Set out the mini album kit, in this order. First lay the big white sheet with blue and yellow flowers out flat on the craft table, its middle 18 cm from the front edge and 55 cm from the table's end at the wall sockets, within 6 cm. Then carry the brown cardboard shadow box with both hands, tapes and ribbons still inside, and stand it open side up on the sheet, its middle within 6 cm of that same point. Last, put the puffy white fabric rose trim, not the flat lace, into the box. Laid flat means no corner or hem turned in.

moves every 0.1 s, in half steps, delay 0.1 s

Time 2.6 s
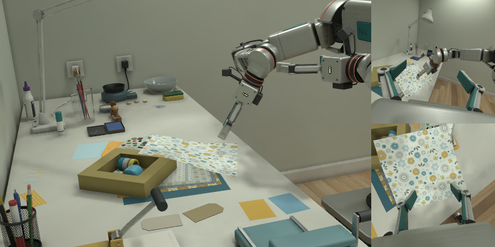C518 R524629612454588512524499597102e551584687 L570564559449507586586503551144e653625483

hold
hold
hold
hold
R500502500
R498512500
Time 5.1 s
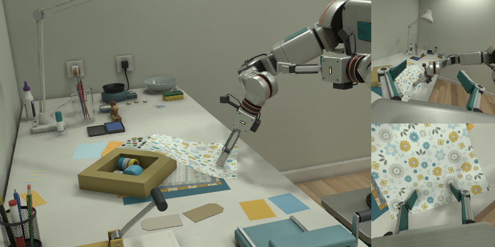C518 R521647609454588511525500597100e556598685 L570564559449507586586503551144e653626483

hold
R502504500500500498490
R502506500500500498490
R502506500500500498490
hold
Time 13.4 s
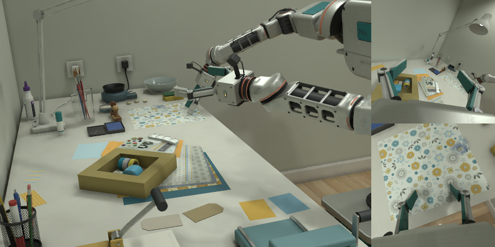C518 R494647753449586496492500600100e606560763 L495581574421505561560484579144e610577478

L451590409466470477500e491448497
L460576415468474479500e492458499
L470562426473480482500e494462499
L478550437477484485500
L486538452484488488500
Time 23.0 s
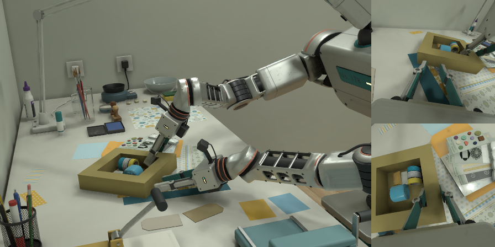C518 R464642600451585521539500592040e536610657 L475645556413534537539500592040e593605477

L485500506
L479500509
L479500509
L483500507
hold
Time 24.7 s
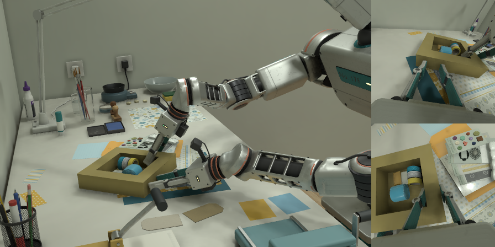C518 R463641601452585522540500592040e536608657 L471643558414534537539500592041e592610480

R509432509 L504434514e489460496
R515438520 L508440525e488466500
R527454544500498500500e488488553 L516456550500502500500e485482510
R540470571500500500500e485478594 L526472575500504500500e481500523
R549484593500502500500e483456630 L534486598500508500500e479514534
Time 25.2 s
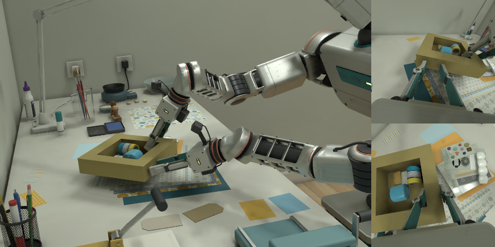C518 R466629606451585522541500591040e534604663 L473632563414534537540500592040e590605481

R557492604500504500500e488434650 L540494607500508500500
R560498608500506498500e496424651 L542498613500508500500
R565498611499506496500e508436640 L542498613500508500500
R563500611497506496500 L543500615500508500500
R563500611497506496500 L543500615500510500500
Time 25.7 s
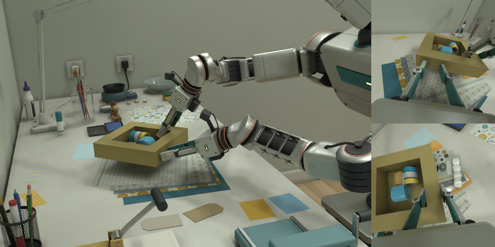C518 R476628627452584525546500589040e533592691 L481631584416534542545500589040e585609489

R562500609500506498500 L543500615500510500500
R562498609500508498500 L541500613500510500500
R560498608500508498500 L539502613500510500500
R560498608500510500500 L537502614500512500500
R558498608500510500500 L532502612502514500500
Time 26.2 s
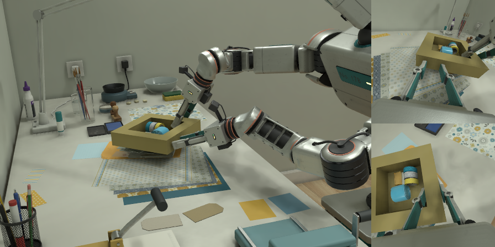C518 R488628650454584528552500586040e541588714 L490631606419534548551500586040e580612501

R558498608502512500500 L530502613502514502500
R556498606502512500500 L526504613502516502500
R556500606502514500500 L524506614502518502500
R553500605502516500500 L520506614502520500500
R553500605502516500500 L518506613502520500500
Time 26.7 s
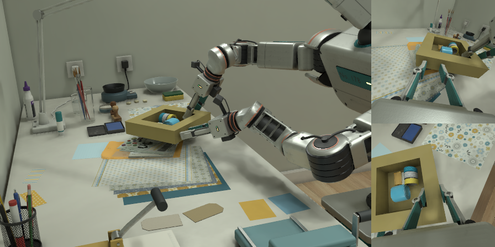C518 R498629672457584534561499579040e552585732 L495632629425533557560499580040e576612515

R551500605502518500500 L518506615502520502500
R551500605502518502500 L518506615502520502500
R551498603502518502500 L517506615502520502500
R549500602502518502500 L517506615502520500500e491490584
R548504598502516502500 L516512611502520500500e498500585
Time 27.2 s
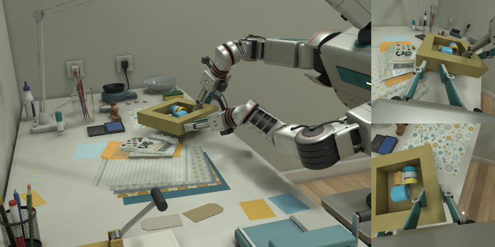C518 R508629694463583541572498570040e567584746 L499633652433532567571499571040e573610531

R543514590500512502500 L517520603502516500500
R537528579500508502500 L516534587502512502500
R529540564 L515544570
R522548549 L513552553
R516548534 L510552539
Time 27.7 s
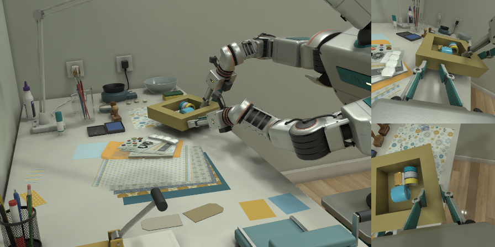C518 R515634711467583545578497563040e581585755 L502639670440531574577498564040e575614545

R509538519 L506540523
R505524507 L504528512
R502512500
hold
L498504500
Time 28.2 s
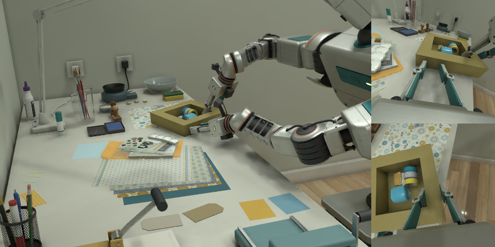C518 R516641715466583545578498563040e585586756 L503645674440530574577498563040e577618549

hold
hold
R497500505 L504498489
R488500516 L515494477
R475498536 L531484452
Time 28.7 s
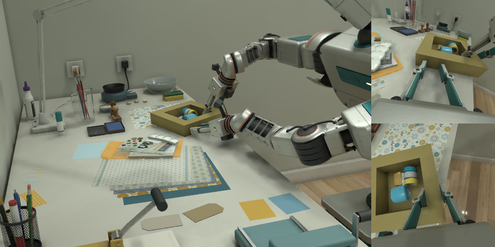C518 R516641716465583544577499564040e586585757 L504646673440530574577498564040e577619547

R462498555 L545474428498500498500
R454498566 L553464404497498496500e498504387
R449498573 L559456389495498497500e500496376
R449498575 L562450381495496497500
R449498575 L561448377495496497500
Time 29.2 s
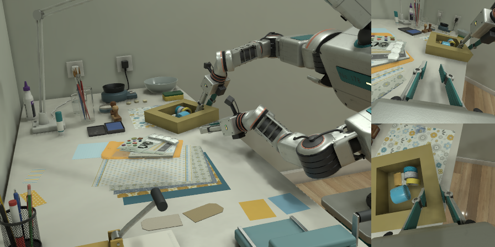C518 R507641728466583544577498564040e590584759 L515638655439533572576498565040e577619526

R449498575 L563450374495496497500
R449498575 L563448374493498497500
R451498571 L563448374493498497500
R454498566 L563446374493498497500
R462498553 L563448374495496497500e538456382
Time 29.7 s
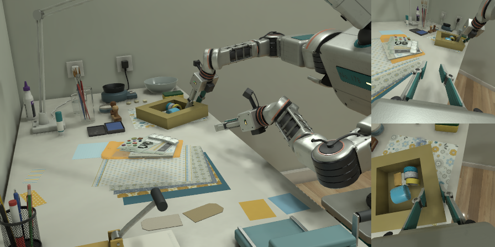C518 R497641743466583544577498564040e591584759 L527628630438536570575499567040e581612501

R474498537 L563450376495496497500e544454384
R485500521500500502500 L561452379495496497500e549450389
R494504511498502500500 L557454388493498497500e552446396
R497506507496502501500 L546462409e545452418
R499506504494502501500 L534472436496498499500e535464442
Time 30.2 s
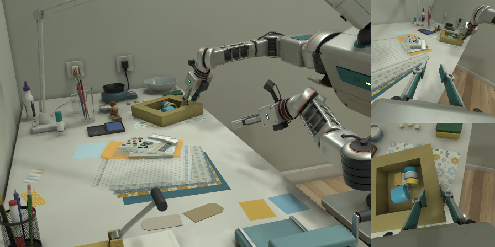C518 R493642748466584543577498564040e590584759 L539619606437540567573500568040e590603480

R500506502 L519484465
hold
hold
L502500498
hold
hold
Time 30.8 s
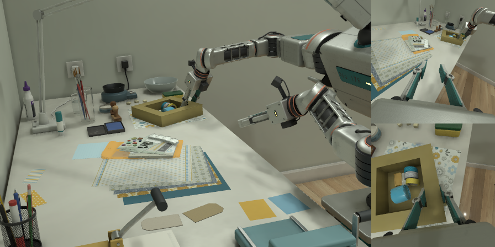C518 R493642748466584541577500563040e591584759 L542617602437540566572501569040e593601476

R500500500500498500513
hold
hold
R500500500500500500500
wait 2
R500492500
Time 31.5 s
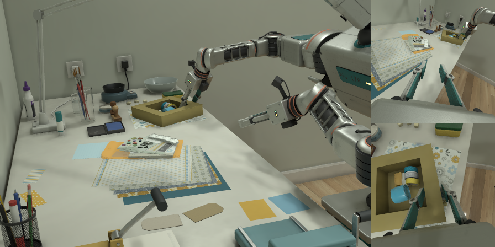C518 R493642748466584541577500564053e591584759 L542617602437541566572501569040e593601475

R500480500
R500456500
R500432500
R499414494
R497408484
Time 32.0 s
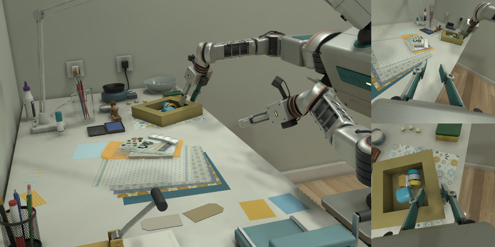C518 R493633748466584541577500564053e591583759 L542617602437540566572501569040e593601475

R491424459500496498500
R486450425500494498500
R481476392500490498500
R477490368500490498500
R475498358500488498500
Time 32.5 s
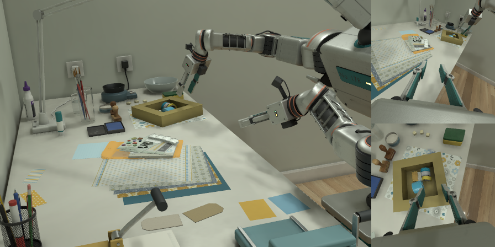C518 R491623733465585539574500567053e581584755 L542617602437541566572501569040e593601476

R474502354500488498500
R474504352498488498500e412502441
R474504352498488500500
R474502352498486500500
R476502352500486500500
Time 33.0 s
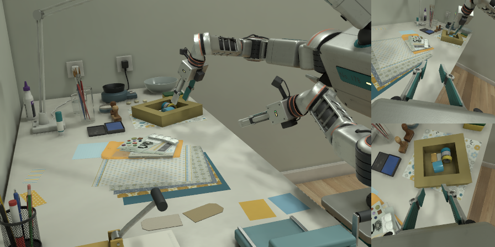C518 R485623703462585536568500573053e563585743 L542617602437541566572501569040e593600476

R474502352500486498497
R474504352500486498500
R474502352498488498500
R476502352498488498500
R476502354498488500500
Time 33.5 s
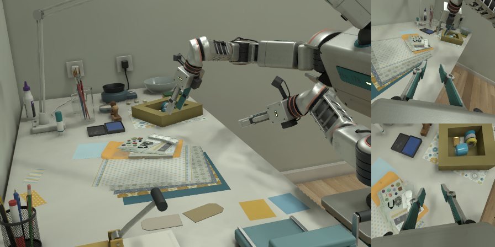C518 R480624673460586532561499579050e547584724 L542617602437541566572501569040e593600476

R477502360498486500500
R480502378498488500500
R485502407498490500500
R490502439
hold
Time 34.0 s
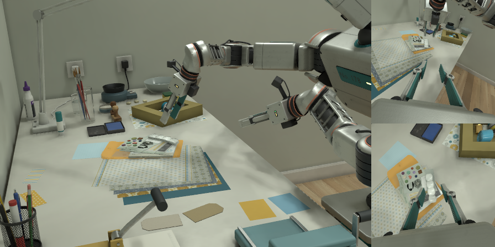C518 R477624650458586528555499583050e538584707 L542617602437541566572501569040e593600476

hold
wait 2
R500500500
R500502500
R496510501
R494522503
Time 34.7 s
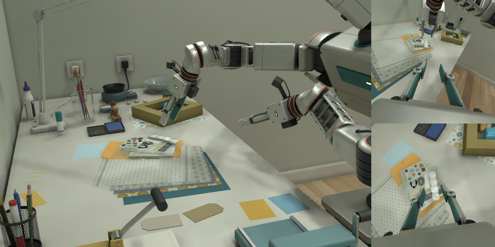C518 R476625648458586528555500584050e537584706 L542617602437541566572501569040e593600475

R489544508500502500500
R485560510
R485566510500502500500
R487562508500502500500
R492550503
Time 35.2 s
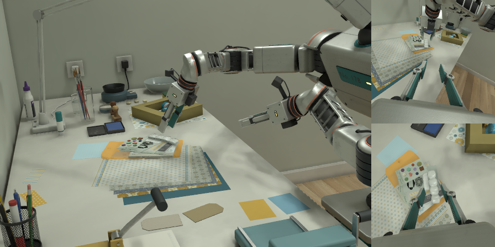C518 R474634650459587528556500583050e538591706 L542617602437541566572501569040e593600476

R498542500
R500530500
R500522500
hold
hold
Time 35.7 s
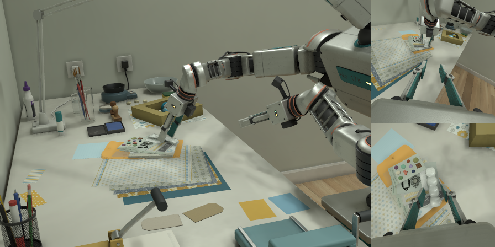C518 R473642650459586528556500583050e538595706 L542617602437541566572501569040e593600476

hold
R500502500500500500474
hold
hold
hold
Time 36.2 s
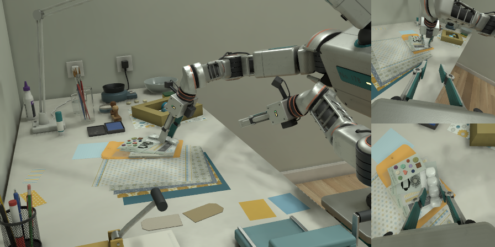C518 R473642650458586528556500583032e538595707 L542617602437541566572501569040e593600476

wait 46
R500500500500500500490
R500500500500500500490
R500502500500500500490
hold
R500502500500500500493
R500500500500500500493
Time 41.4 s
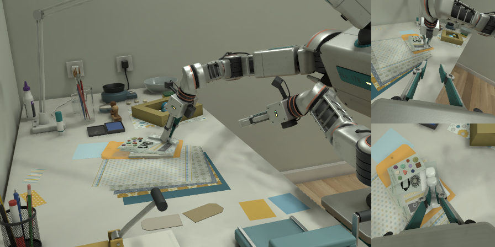C518 R473642650458586528556500583010e538595707 L542617602437541566572501569040e593600476

hold
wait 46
R500490500
R500476500
R500452500
R500432500
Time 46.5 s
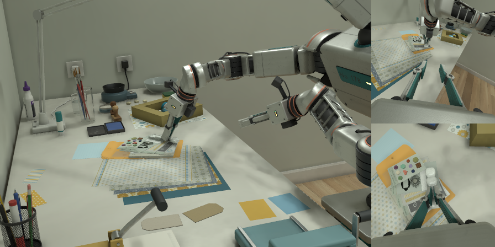C518 R473640650459586528556500583006e538593707 L542617602437541566572501569040e593600476

R500420500
R500420500
R500434500
R500452500
R500474500
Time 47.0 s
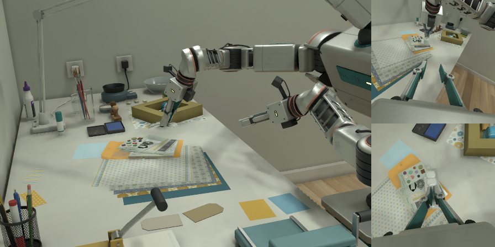C518 R473625650458586528556500583006e537585706 L542617602437540566572501569040e593600476

R500488500
hold
hold
hold
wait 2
R498496514
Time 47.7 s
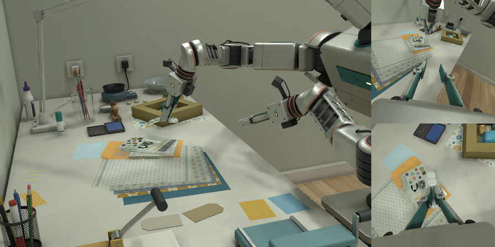C518 R473623650458586528556500583006e537583706 L542617602437541566572501569040e593600475

R496492535
R491482570
R488476599
R485472620500502500500
R485474630500504500500
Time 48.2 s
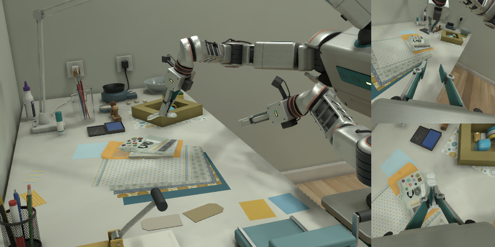C518 R472620664458586528556500583006e541583715 L542617602437540566572501569040e593600475

R485480634500506500500
R485486636502510502500
R484494638502514502500
R484500636502518502500
R484506638502520502500
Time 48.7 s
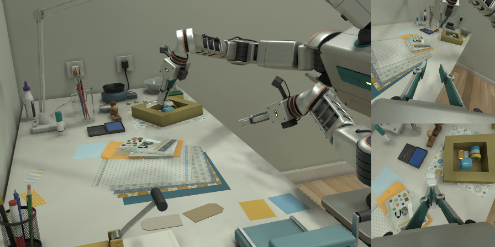C518 R468617691460586532562500578006e550585729 L542617602437540566572501569040e593600475

R484508638502522502500
R484508640503522504500
R485510636503522504500
R486516628503520504500
R488524611502518502500
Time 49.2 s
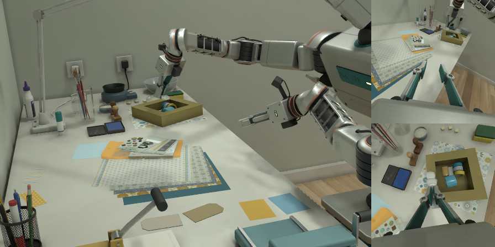C518 R465619719464585538573500568006e557586737 L542617602437541566572501569040e593600475

R491542581502512502500
R494558550502508502500
R498572525
R500576512
R501570504
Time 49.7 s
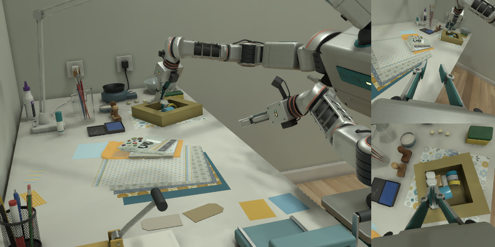C518 R464630730466585541577500563006e560590740 L542617602437541566572501569040e593600476

R500560500
R500542498
R500528498
R500516500
R500508500
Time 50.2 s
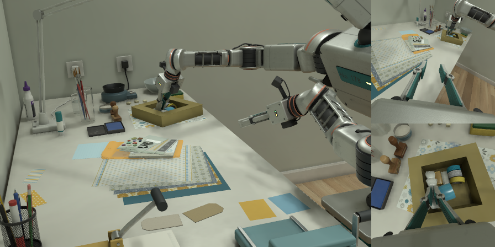C518 R464639730466584542577500564006e561593740 L542617602437541566572501569040e593600476

hold
hold
hold
R500500500500500500514
hold
hold
